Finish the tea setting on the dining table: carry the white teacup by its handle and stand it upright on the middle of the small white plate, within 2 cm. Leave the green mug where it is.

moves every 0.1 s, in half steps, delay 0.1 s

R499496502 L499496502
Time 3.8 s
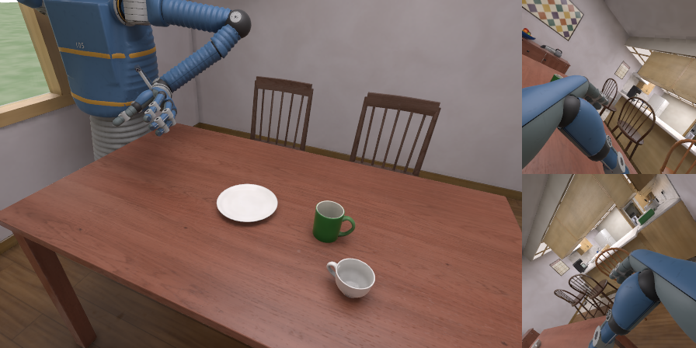C532 R236591504587524458459489409154t526483696i537667699m507668700r478668694e188482586 L395602486458530414417525550154t526517696i537333699m507332700r478331694e476536595

Lt511494502i500495498m500498500
Lt559458501i503476489m500486498r499494498
R499498504 L499496504t592411479i506455473m500464493r498481493
R499498504 Lt578373447i509447462m501446481r494454477
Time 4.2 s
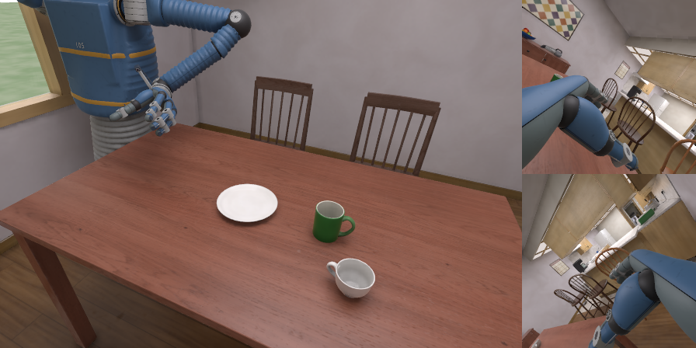C532 R236591504587524458459489409154t526483696i537667699m507668700r478668694e188482587 L395602486458529414417525550137t590475696i540310688m507314698r477323691e476536594

Lt513367427i506465471m501444468r494455474
Lt470406444m501471480r494465473
Li501495494m500484485r497483483
Lt482487494i501495494m500492492r498491490
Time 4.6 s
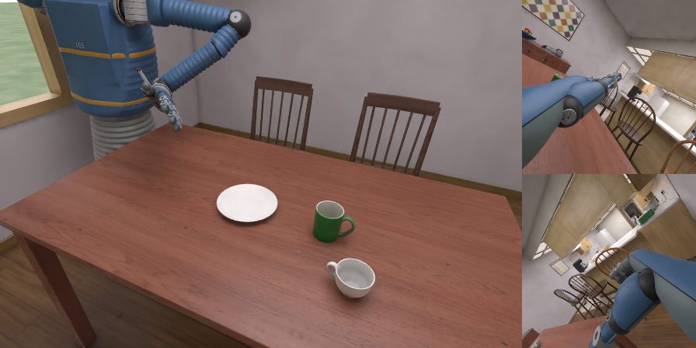C532 R237591504587524458459489409154t526483696i537667699m507668700r478668694e188482587 L395602486458529414417525550047t604342622i546275660m508263670r470275662e476536594

L499496502t493496498
L510490492502500497500m500498497r500498499
L527484477503498492500t499499499
L548474455506498487500
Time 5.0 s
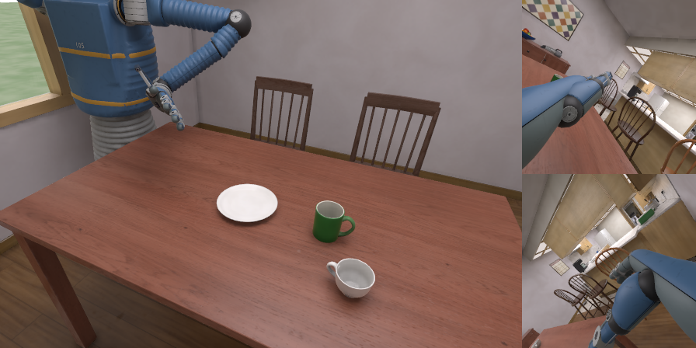C532 R236591504587524458459489409154t526483696i537667699m507668700r478668694e188482587 L395602485458530415417526550045t592334618i547271654m508256663r469268655e476536595

L566466438509496482500
L584458426512496477500t499500500
L592454421514494475500
L598452418515494474500
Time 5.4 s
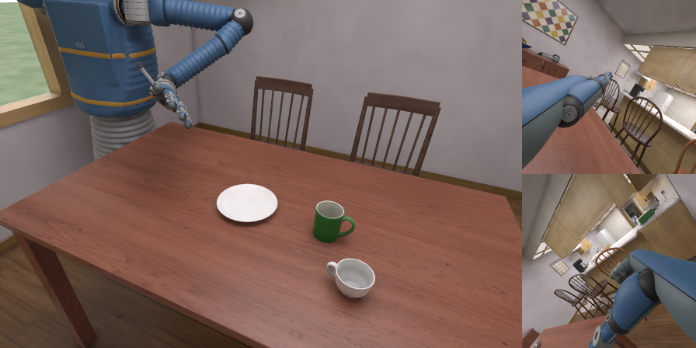C532 R237591504587524458459489409154t526483696i537667699m507668700r478668694e188482587 L406598474462539416420530551046t592335618i547271654m508255662r469269655e478536606

L599452417512492474500
L601452415512492474500
L601454415510490473500
L602454416510490473500
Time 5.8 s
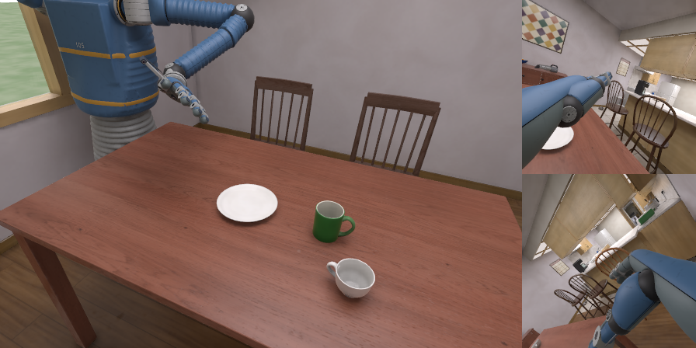C532 R237591504587524458459489409154t526483696i537667699m507668700r478668694e188482587 L425592458470553420424537553046t592335618i547271654m508255662r469269655e479532612

L602454416511490472500
R498496503 L604454417511490472500
L605456416511490472500
L605456416510490473500
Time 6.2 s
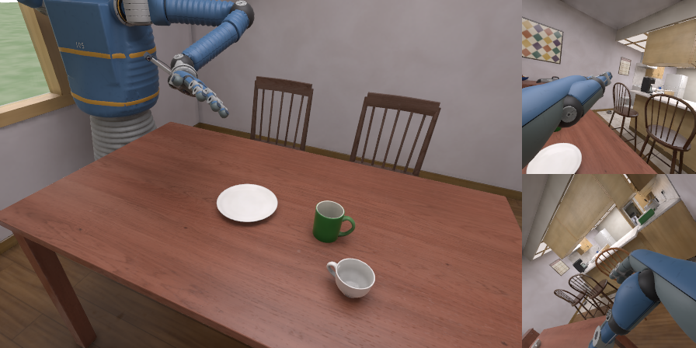C532 R237591504587524458459489409154t526483696i537667699m507668700r478668694e188482587 L442586444481562424429544554046t592335618i547271654m508255662r469269655e479529608

L605458416510492473500
L607458417510492473500
L608460418511490472500
L610460419511490472500
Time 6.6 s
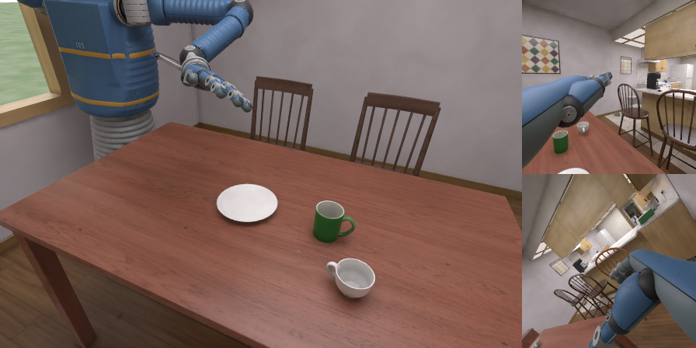C532 R236591504587524458459489409154t526483696i537667699m507668700r478668694e188482587 L460581430491570429434549557046t592335618i547271654m508255662r469269655e477526600

L611462417510490473500
L611462417510490473500
L613464418510490473500
L613466418510490470500
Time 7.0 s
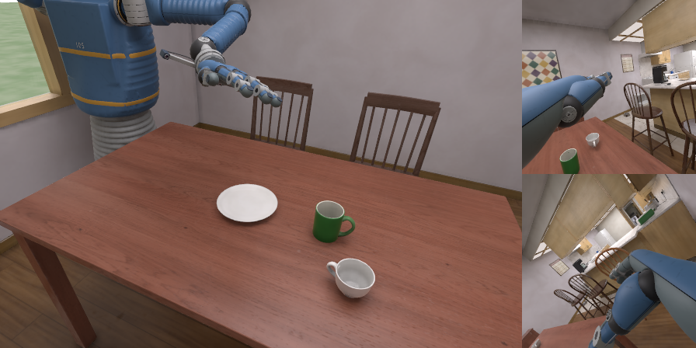C532 R236591504587524457459489410154t526483696i537667699m507668700r478668694e188482587 L476577418502576435439553559046t592335618i547271654m508255662r469269655e476526592

L616468418510490470500
L611472422509492472500
L602474428507492474500
L586478441505492477500
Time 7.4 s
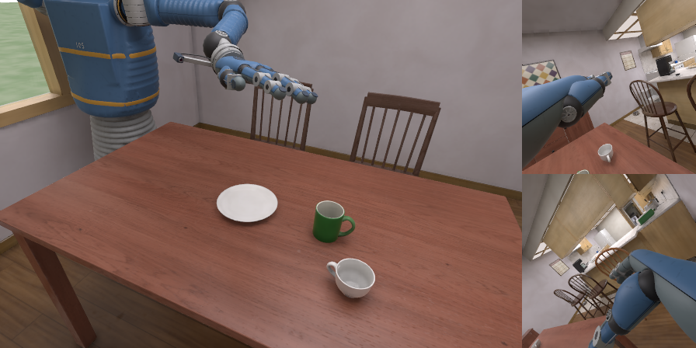C532 R236591504587524457459489410154t526483696i537667699m507668700r478668694e188482587 L495574405514580441445555563046t592335618i547271654m508255662r469269655e471527578

L568480454502492482500
L546484470500492486500
L526488486
hold
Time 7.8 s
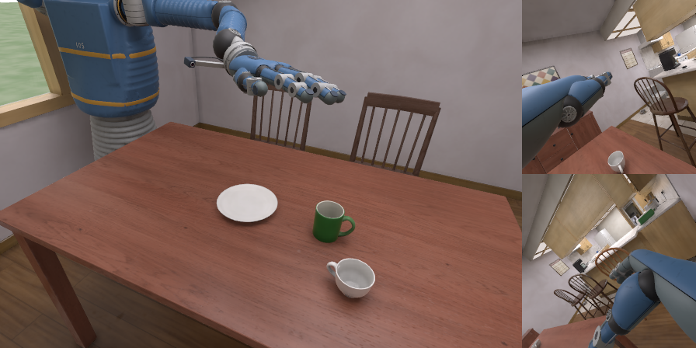C532 R236591504587524457459489409154t526483696i537667699m507668700r478668694e188482587 L507572397522581445448558564046t592335618i547271654m508255662r469269655e466528566

hold
L499496502
hold
hold
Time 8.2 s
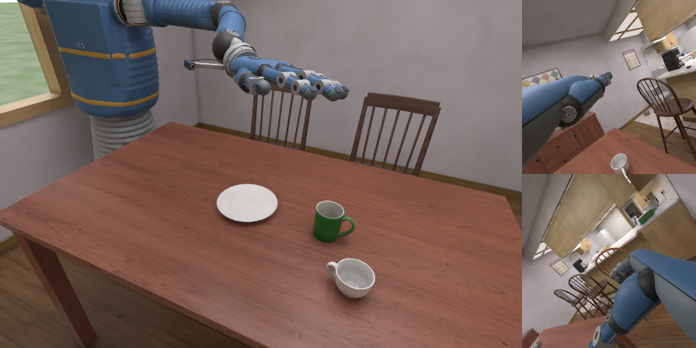C532 R236591504587524458459489409154t526483696i537667699m507668700r478668694e188482587 L508572397524579444449559562046t592335618i547271654m508255662r469269655e465528566

hold
L499500504
Re507506500 L499504504e489514483
L499510504e489520483
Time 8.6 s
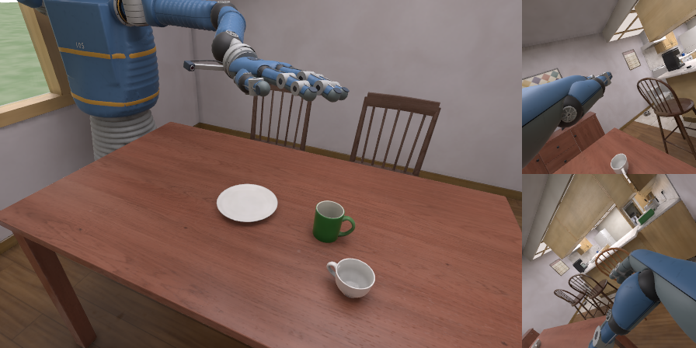C532 R236591504587524458459489409154t526483696i537667699m507668700r478668694e188482587 L508572396524579444449559562046t592335618i547271654m508255662r469269655e465528566

R499496502e509506504 L498514503e489528483
Re508506505 L498518503e489528483
Re510506507 L498524503e489532483
Re509508508 L498528503e489536483
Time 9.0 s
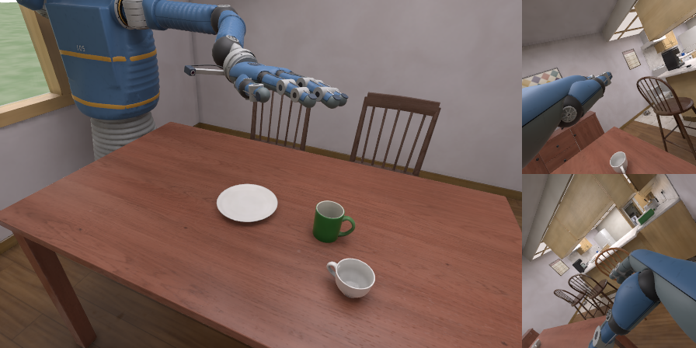C532 R236591504587524458459490409154t526483696i537667699m507668700r478668694e189482588 L508576397524579444449559562046t592335618i547271654m508255662r469269655e465531566

Re510508511 L498532503e491542485
R499496504e510510514 L498536503e491546485
Re512510515 L499540504e491550485
Re513510516 L499542504e491552485
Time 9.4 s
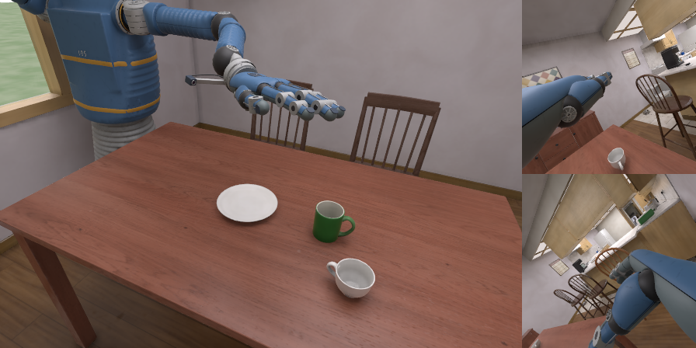C532 R236591504587525457459489410154t526483696i537667699m507668700r478668694e189483591 L508582396524579444449559562046t592335618i547271654m508255662r469269655e465537566

Re514512519 L499544504e491552485
Re515514521 L498548503e491556485
Re515514524 L498548503e491560485
Re515516524 L498550503e491562485
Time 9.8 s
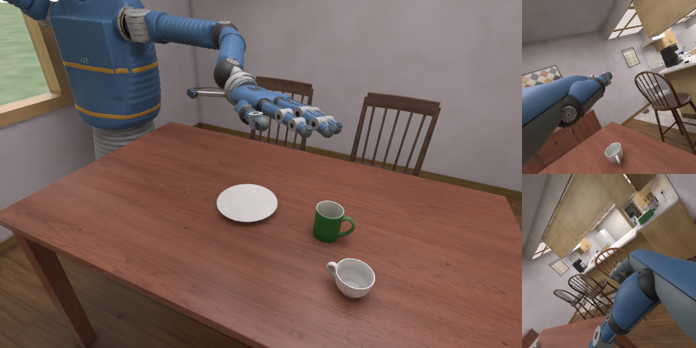C532 R236591504587525457459490410154t526483696i537667699m507668700r478668694e191483594 L508590397524579444449559562046t592335618i547271654m508255662r469269655e465545566

Re515516524 L498554503e491562485
Re515516524 L498558503e491560485
Re515518524 L498558503e489560483
Re515518524 L498556503e491560485
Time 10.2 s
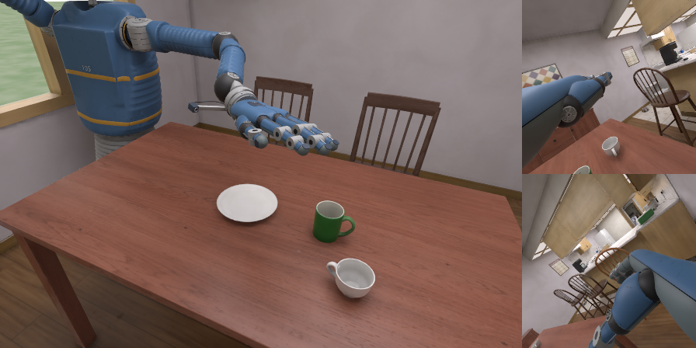C532 R236591504587524457459490410154t526483696i537667699m507668700r478668694e193485599 L508600397524579444449559562046t592335618i547271654m508255662r469269655e465554565

Re515520524 L499554504e491558485
Re515520524 L499554504e491558485
Re517520525 L499550502e491558485
Re517522525 L498550503e491558485
